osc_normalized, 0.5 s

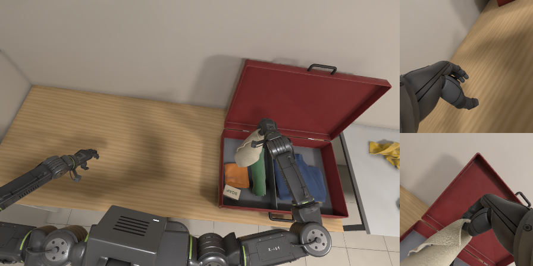R 566 -414 1185, 31 0 -95, 95 0 31, 0, tips 11 29 103, 17 38 104, 3 41 107, -11 39 103, -23 40 92. L 404 332 958, 0 0 -100, -91 42 0, 50, tips 12 -8 104, 17 -71 105, 3 -70 105, -11 -71 102, -23 -73 92. Base. Camera 112 -88 1965, 45 -7 -89, 7 -99 12

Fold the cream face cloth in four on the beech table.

[0.000, 0.000, 0.000, 0.000, 0.000, 0.000, 1.00, 0.000, 0.000, 0.000, 0.000, 0.000, 0.000, 0.000, 0.000, 0.000, 0.000, 0.000, 0.000, 0.000, 0.000, 0.000, 0.000, 0.000, 0.000, 0.000, 0.000, 0.000, -0.23, 0.000, 0.000, 0.000, 0.000, 0.000, 0.000, 0.000, 0.000, 0.000, 0.000, 0.000, 0.000, 0.000, 0.000, 0.000, 0.000, 0.000, 0.000]
